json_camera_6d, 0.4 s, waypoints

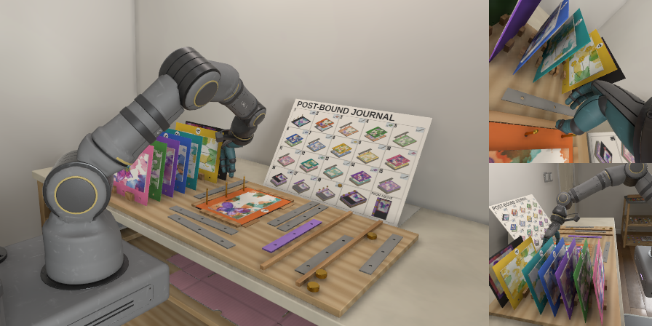R -45 23 1156, -4 96 28, -37 -27 89, 32, tips 12 17 105, 18 62 105, 3 62 105. Base. Camera 1254, 5 -96 -28
{"arm": {"position": [-0.045, 0.023, 1.156], "rotation": [-0.927, 0.066, -0.368, -0.371, -0.275, 0.887], "gripper": 0.032, "thumb": [0.012, 0.017, 0.105], "index": [0.018, 0.062, 0.105], "middle": [0.003, 0.062, 0.105]}, "base": [0.000, 0.000, 0.000]}

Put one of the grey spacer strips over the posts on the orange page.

{"arm": {"position": [-0.063, 0.038, 1.189], "rotation": [-0.653, 0.184, -0.735, -0.756, -0.218, 0.617], "gripper": 0.033, "thumb": [0.013, 0.017, 0.105], "index": [0.018, 0.062, 0.105], "middle": [0.003, 0.062, 0.105]}, "base": [0.000, 0.000, 0.000]}
